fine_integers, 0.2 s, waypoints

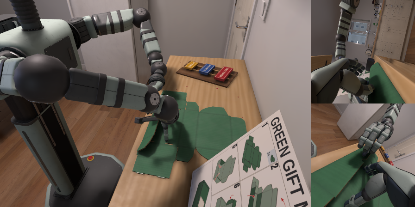R 526 -66 892, 5 4 -100, -5 100 3, 81, tips 13 -12 103, 18 89 104, 2 91 105, -11 90 102. L 464 -29 934, 33 -65 -69, 31 76 -57, 47, tips 11 -15 104, 18 -74 105, 3 -74 105, -10 -75 102. Base. Camera 611 -583 1399, -19 78 -60, 98 22 -4
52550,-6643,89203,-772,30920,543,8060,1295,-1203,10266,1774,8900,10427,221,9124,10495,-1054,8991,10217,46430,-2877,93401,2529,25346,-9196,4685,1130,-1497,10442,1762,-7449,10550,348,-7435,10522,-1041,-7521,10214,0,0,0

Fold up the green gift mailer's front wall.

52375,-6843,87815,-735,31111,558,7508,1789,75,10657,1776,8896,10428,436,8407,10672,-1056,8988,10219,45453,-3093,94401,2389,25234,-9244,6000,454,-83,10390,1758,-7454,10547,347,-7451,10524,-1048,-7512,10216,-14,-21,-1
